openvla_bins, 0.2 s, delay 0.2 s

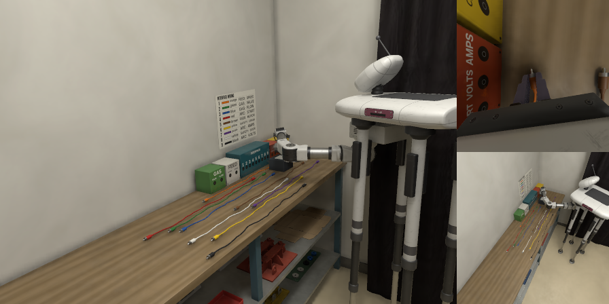R 387 46 2230, 23 76 61, 92 4 -39, 14. Base. Camera 668, -7 -96 -26

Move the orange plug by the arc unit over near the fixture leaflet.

118 105 105 127 107 123 0 128 128 128
